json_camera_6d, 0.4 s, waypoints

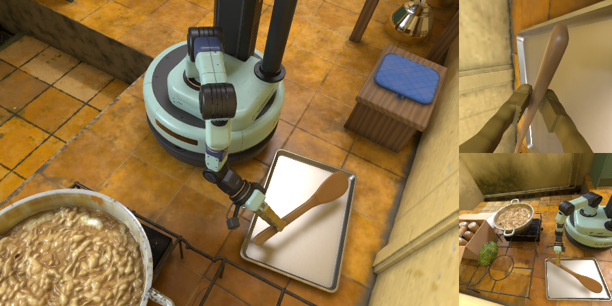R 126 187 906, 71 65 26, -40 7 91, 11. Camera 924, 8 -56 -82
{"arm": {"position": [0.126, 0.187, 0.906], "rotation": [-0.576, 0.756, -0.312, -0.398, 0.075, 0.914], "gripper": 0.011}}

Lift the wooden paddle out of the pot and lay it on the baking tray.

{"arm": {"position": [0.128, 0.204, 0.937], "rotation": [-0.551, 0.765, -0.334, -0.430, 0.082, 0.899], "gripper": 0.000}}
